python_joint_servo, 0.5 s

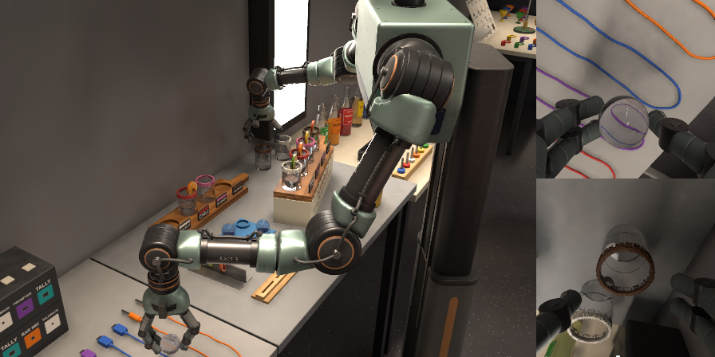R joints 0 51 66 39 -73 -4, 368 -670 117, -5 -25 -97, 98 -19 0, 75, tips 0 -47 146, 12 46 147, -12 46 147. L joints 19 10 75 9 -94 -2, 517 316 111, 0 1 -100, -100 -1 0, 35, tips 0 26 146, 12 -26 146, -12 -26 147. Torso joints 943. Base. Camera 293 1176 970, 3 -88 -48, -100 -3 0
right.servo_j([0.005, 0.894, 1.146, 0.673, -1.282, -0.076])
right.gripper.move(0.075)
right.move_thumb(0.000, -0.047, 0.146)
right.move_index(0.012, 0.046, 0.147)
right.move_middle(-0.012, 0.046, 0.147)
left.servo_j([0.326, 0.178, 1.313, 0.156, -1.645, -0.040])
left.gripper.move(0.035)
left.move_thumb(0.000, 0.026, 0.146)
left.move_index(0.012, -0.026, 0.146)
left.move_middle(-0.012, -0.026, 0.147)
torso.move(0.943)
base.move(0.000, 0.000, 0.000)

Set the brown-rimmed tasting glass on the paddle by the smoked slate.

right.servo_j([0.033, 0.851, 1.094, 0.631, -1.256, -0.099])
left.servo_j([0.327, 0.178, 1.312, 0.156, -1.645, -0.040])
left.gripper.move(0.020)
left.move_thumb(0.000, 0.020, 0.144)
left.move_index(0.012, -0.020, 0.145)
left.move_middle(-0.012, -0.022, 0.146)
